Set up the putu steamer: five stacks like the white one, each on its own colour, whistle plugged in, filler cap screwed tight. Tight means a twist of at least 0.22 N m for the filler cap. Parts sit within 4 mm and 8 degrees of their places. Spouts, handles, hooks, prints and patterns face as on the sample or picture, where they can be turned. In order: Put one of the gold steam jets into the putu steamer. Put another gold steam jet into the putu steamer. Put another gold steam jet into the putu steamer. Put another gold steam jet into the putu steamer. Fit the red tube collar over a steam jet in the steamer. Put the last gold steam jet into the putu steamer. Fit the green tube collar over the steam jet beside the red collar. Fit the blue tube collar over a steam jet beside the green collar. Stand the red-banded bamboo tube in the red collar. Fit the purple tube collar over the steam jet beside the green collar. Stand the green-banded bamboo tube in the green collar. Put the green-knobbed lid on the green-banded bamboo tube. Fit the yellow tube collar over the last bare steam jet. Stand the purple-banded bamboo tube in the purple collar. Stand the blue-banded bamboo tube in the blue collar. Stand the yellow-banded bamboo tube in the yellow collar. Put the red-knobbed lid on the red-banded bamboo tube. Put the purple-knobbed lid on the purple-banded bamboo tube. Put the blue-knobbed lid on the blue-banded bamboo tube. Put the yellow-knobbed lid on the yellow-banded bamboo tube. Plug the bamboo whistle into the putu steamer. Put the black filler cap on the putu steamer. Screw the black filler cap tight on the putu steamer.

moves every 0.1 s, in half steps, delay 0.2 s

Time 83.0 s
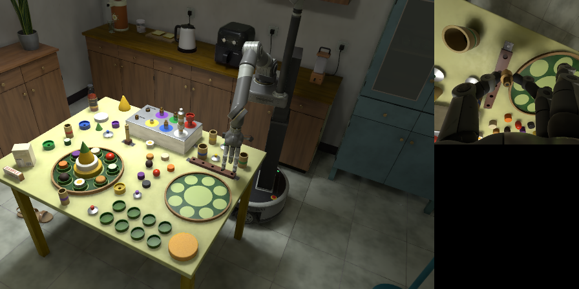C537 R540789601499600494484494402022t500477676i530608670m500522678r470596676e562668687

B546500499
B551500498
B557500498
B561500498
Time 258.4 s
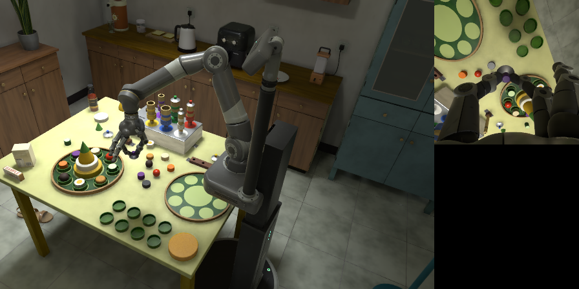C537 R421745551500599488414494450012t500480675i530600674m500515678r470596676e509634567

R498458501i500497501r500499500
R498478501
hold
hold
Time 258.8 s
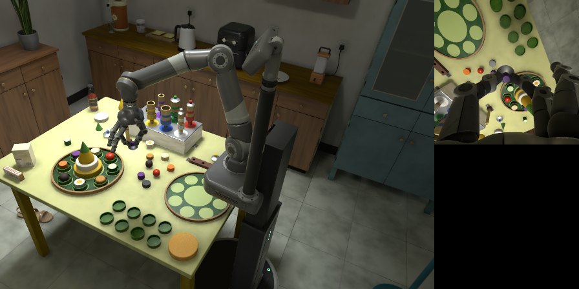C537 R420733551500599488414494450012t500480675i530596676m500515678r470595676e514631563

hold
hold
B499500498
B496500493
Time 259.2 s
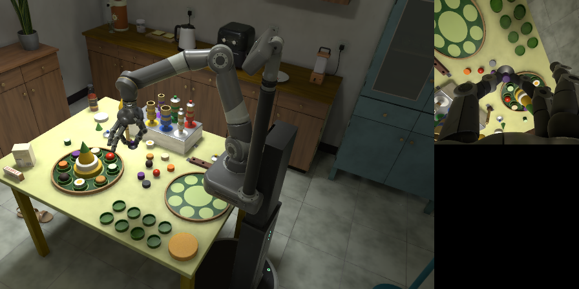C537 R420733551500599488414494450012t500480675i530596676m500515678r470594676e513631563

B493500485
B489500477
R503500503498500501500 B485500470
B481501463
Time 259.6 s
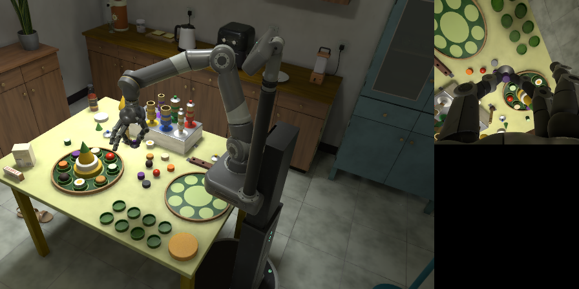C537 R423733555500599488412494453012t500480675i530596676m500515678r470594676e515631563

R503498501 B477501457
B474501451
B471501446
B468502439
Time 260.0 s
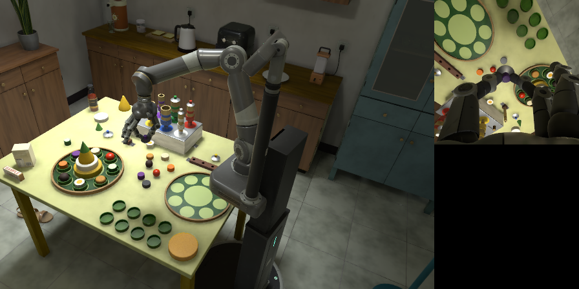C537 R435733567498599488407494464012t500480675i530596676m500515678r470594676e527631564

B466502433
R503498501 B464502430
B462503427
B461503424
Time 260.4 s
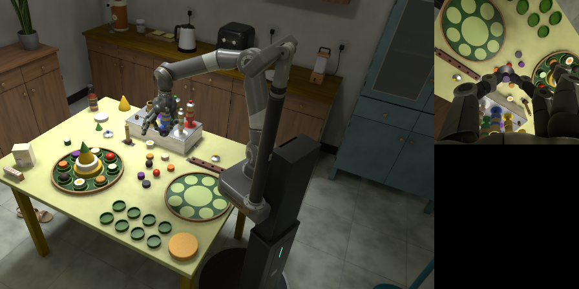C537 R456733582496599488402494483012t500480675i530596676m500515678r470594676e544631561

B460503423
R500500500 B459503421
B458503419
B458503419
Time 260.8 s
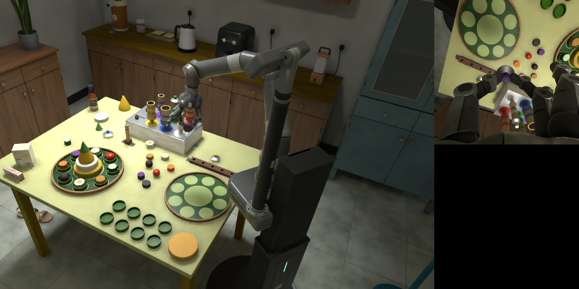C537 R485733594493599490400494507012t500480675i530596676m500515678r470594676e566631553

B458503419
B459503421
B461503423
B462503426
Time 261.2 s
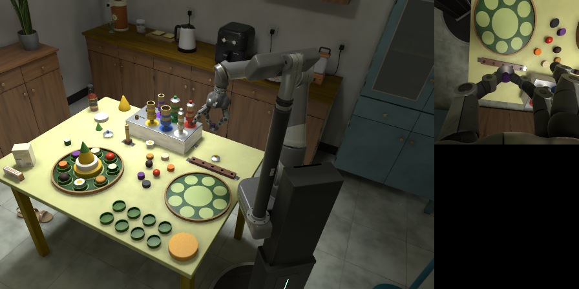C537 R518733599491599492405494532012t500480675i530596676m500515678r470594676e586631539

B464503430
B466503435
R497500499 B468503440
B471502446
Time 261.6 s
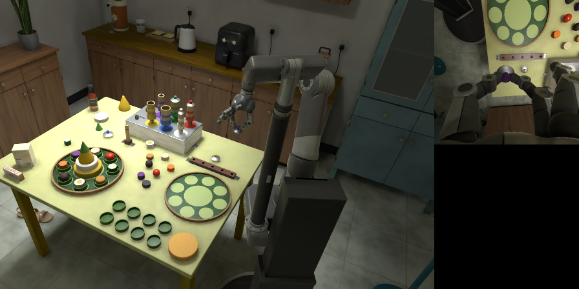C537 R548733596489599494415494552012t500480675i530596676m500515678r470594676e601631522

B474502452
B477502457
B481502463
B485501470
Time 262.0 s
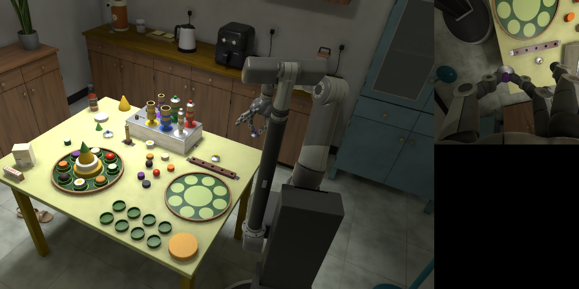C537 R569733590488599496425494566012t500480675i530596676m500515678r470594676e609631507

R498500501 B488501477
B492501484
R498500501 B496501491
R498500501 B501501495
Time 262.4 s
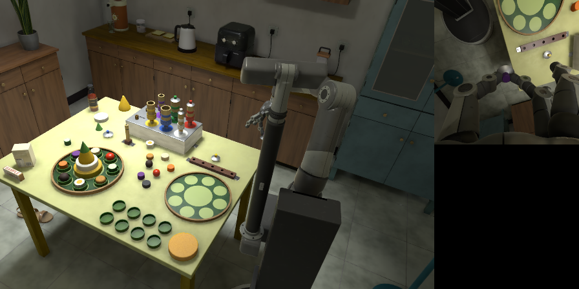C537 R579733585488599497431494572012t500480675i530596676m500515678r470594676e612631498

B507501494
B514501490
B521501485
B528500480
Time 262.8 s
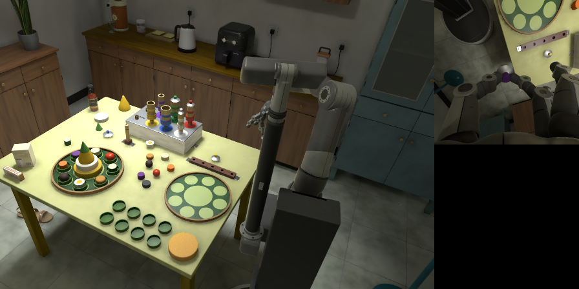C537 R580732586488599497431494572012t500480675i530596676m500515678r470594676e613631498

B535500476
R503500503 B542499474
B547499471
B552498470
